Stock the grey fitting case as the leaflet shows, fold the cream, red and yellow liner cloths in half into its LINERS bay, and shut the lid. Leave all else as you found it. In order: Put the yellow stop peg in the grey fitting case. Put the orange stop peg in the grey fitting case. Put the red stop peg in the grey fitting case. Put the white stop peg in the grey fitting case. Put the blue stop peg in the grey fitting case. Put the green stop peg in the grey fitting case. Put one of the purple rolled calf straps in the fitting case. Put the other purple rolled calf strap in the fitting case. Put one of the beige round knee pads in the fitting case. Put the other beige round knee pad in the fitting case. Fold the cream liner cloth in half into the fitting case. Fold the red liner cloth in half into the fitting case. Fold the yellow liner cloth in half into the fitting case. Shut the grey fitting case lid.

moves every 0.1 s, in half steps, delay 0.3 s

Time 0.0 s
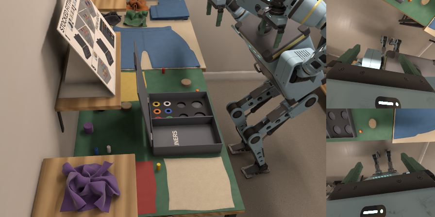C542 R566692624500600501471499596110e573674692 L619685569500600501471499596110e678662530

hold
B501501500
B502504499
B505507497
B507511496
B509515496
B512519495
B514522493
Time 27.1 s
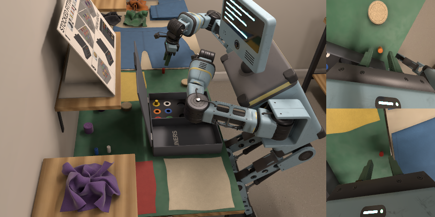C542 R510762632480598498490500599045e576725686 L551770587494598520596500527042e539728501

hold
L500500500
hold
hold
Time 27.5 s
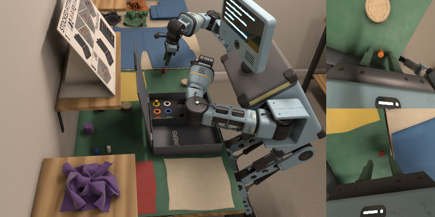C542 R510762632480598498490500599045e576725686 L551777587495598520596500527042e538731501

L500500500500500500495
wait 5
L500500500500500500495
hold
L500500500500500500495
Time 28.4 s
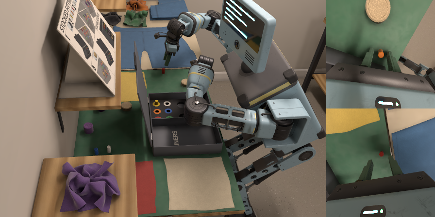C542 R510762632480598498490500599045e576725686 L551777587494598520596500527037e538732501

hold
L500500500500500500495
hold
L500500500500500500495
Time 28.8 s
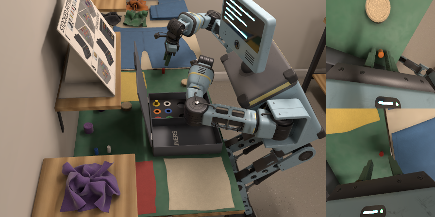C542 R510762632480598498490500599045e576725686 L551777587494598520596500527027e538732501

hold
L500500500500500500495
hold
L500500500500500500495
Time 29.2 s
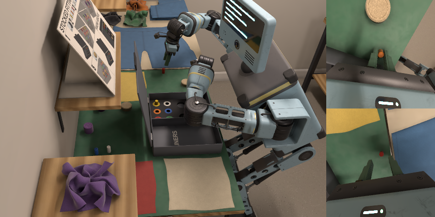C542 R510762632480598498490500599045e576725686 L551777587494598520596500527017e538732501

hold
L500500500500500500495
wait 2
L493478501
L482456500
L472448497500494500500
L466446494500490500500
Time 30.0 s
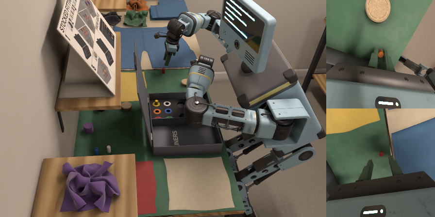C542 R510762632480598498490500599045e576725686 L551776587495598520596500527015e538732501

L460442492500488500500
L454446489500486500500e501466489
L453462487500482500500e501470489
L456478487500478500500
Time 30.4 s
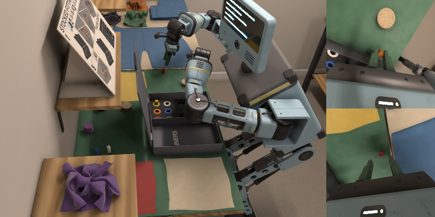C542 R510762632480598498490500599045e576725686 L545764586494598520595500532015e539726501

L459492485500474500500
L461498481501470502500
L463500474501468502500
L464500470500466500500
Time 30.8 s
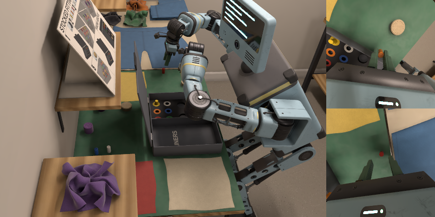C542 R510762632480598498490500599045e576725686 L535757583491598519589499546015e539721498

L466500466498464501500
L466500463498464501500
L468502462500464500500
L470502458500462500500
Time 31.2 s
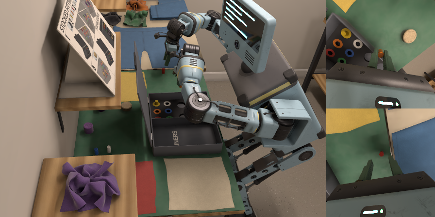C542 R510762632480598498490500599045e576725686 L527757577486598516575500566015e538720494

L470502455500462500500e500490469
L470500455500462500500
L471500459500464500500
L471504459499466498500
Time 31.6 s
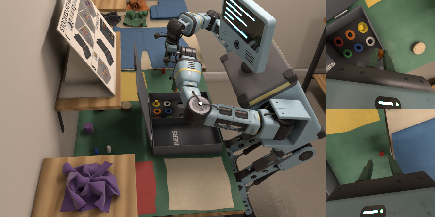C542 R510762632480598498490500599045e576725686 L520757568482598511553500585015e538720489

L468502462500466500500
L469500466500468500500
L470500468500470500500
L468502472500472500500
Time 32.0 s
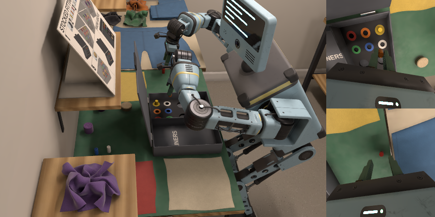C542 R510762632480598498490500599045e576724686 L513757559480598506528500596015e538719482

L465510474500476500500
L465516477500478500500
L468526480501478502500
L472538485501480502500
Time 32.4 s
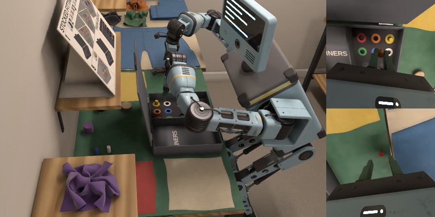C542 R510762632480598498490500599045e576724686 L506758552479598501506500600015e538719479

L482546491500488500500e497518497
L490546498e499516496
L496530501
R500498500
